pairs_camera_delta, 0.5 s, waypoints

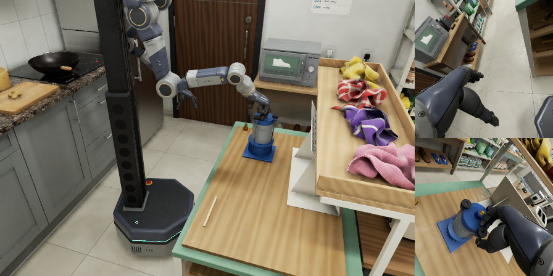R 218 -95 1338, -2 85 52, 98 -10 19, 28, tips 15 25 125, 24 68 125, 6 68 126, -10 40 65, -22 40 58. L -130 -195 1923, -2 85 53, -97 12 -23, 96, tips 15 12 123, 21 -106 124, 4 -106 125, -13 -107 122, -28 -104 102. Base. Camera 1655, 2 -85 -53

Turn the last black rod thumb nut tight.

R: position x=+1 y=+0 z=-1 rotation rx=+0.9 ry=-15.9 rz=-9.9 grip=+1 thumb thumb_x=+0 thumb_y=+0 thumb_z=-1 index index_x=+0 index_y=+0 index_z=+0 middle middle_x=+0 middle_y=+0 middle_z=+0 ring ring_x=+0 ring_y=+0 ring_z=+1 little little_x=+1 little_y=+0 little_z=+2 | L: position x=+0 y=+0 z=+0 | base forward=+0 left=+0 turn_left=+0.0
